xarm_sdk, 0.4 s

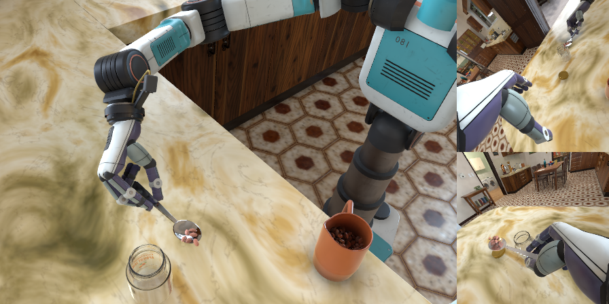R 636 -115 131, -19 73 -65, 98 14 -13, 7, tips 15 36 122, 23 60 122, 6 56 122, -8 29 64, -17 31 57. L 527 311 285, 0 0 -100, -87 50 0, 93, tips 15 10 122, 21 -103 119, 4 -105 123, -13 -106 119, -28 -102 98. Camera 811 232 658, -48 -48 -73, -75 66 6
right.set_servo_cartesian([635.7, -115.4, 131.2, -168.6, -48.1, 89.7])
right.set_gripper_position(62)
right.move_thumb(14.7, 36.4, 121.9)
right.move_index(23.5, 60.2, 122.2)
right.move_middle(6.5, 56.2, 122.3)
right.move_ring(-7.8, 28.8, 64.3)
right.move_little(-16.7, 31.0, 56.7)
left.set_servo_cartesian([527.1, 311.3, 284.7, 180.0, 0.0, -119.8])
left.set_gripper_position(850)
left.move_thumb(15.0, 9.7, 122.0)
left.move_index(21.2, -103.4, 119.0)
left.move_middle(4.0, -104.9, 122.9)
left.move_ring(-12.5, -105.6, 119.4)
left.move_little(-28.3, -101.5, 98.4)

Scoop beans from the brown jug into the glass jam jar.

right.set_servo_cartesian([675.0, -152.3, 120.4, -168.8, -45.5, 82.8])
right.set_gripper_position(0)
right.move_thumb(17.3, 53.0, 115.1)
right.move_index(22.0, 50.9, 119.3)
right.move_middle(6.2, 53.0, 121.0)
right.move_ring(-8.1, 29.2, 62.4)
right.move_little(-16.0, 30.9, 57.8)
left.set_servo_cartesian([527.7, 311.0, 284.8, 179.9, 0.0, -119.8])
